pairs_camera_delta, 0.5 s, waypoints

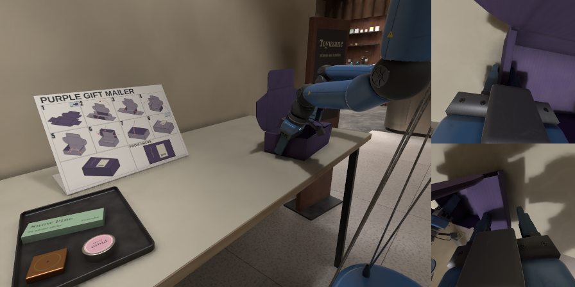R 428 -95 1084, -27 96 -6, 60 22 77, 59. L 244 23 922, -26 80 54, 67 -26 70, 24. Base. Camera 335, -3 -95 -31

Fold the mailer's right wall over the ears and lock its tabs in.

R: position x=-29 y=+17 z=-24 rotation rx=+12.2 ry=+1.6 rz=-4.2 grip=-11 | L: position x=-1 y=+6 z=+3 rotation rx=+0.2 ry=-0.6 rz=+0.6
